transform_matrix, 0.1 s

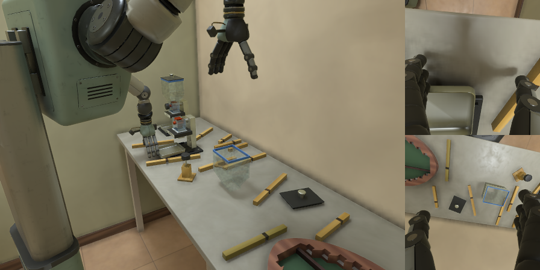R 453 -173 1301, 0 0 -100, 0 100 0, 126, tips 0 -75 145, 23 74 147, 0 74 147, -23 74 147. L 524 480 819, 2 5 -100, 26 96 6, 126, tips 0 76 145, 23 -74 147, 0 -74 147, -23 -75 146. Base. Camera -202 -725 1441, 63 68 -38, 72 -69 -4
right matrix: -1.000 0.000 -0.002 0.453 0.000 1.000 -0.001 -0.173 0.002 -0.001 -1.000 1.301; gripper: 0.126; thumb: 0.000 -0.075 0.145; index: 0.023 0.074 0.147; middle: 0.000 0.074 0.147; ring: -0.023 0.074 0.147
left matrix: -0.964 0.264 0.025 0.524 0.265 0.963 0.054 0.480 -0.010 0.059 -0.998 0.819; gripper: 0.126; thumb: 0.000 0.076 0.145; index: 0.023 -0.074 0.147; middle: 0.000 -0.074 0.147; ring: -0.023 -0.075 0.146
base: 0.000 0.000 0.000

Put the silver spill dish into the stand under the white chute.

right matrix: -1.000 0.000 -0.001 0.453 0.000 1.000 0.000 -0.173 0.001 0.000 -1.000 1.301
left matrix: -0.965 0.260 0.026 0.547 0.261 0.964 0.056 0.473 -0.010 0.060 -0.998 0.820; index: 0.023 -0.073 0.147; middle: 0.000 -0.073 0.147; ring: -0.023 -0.073 0.147
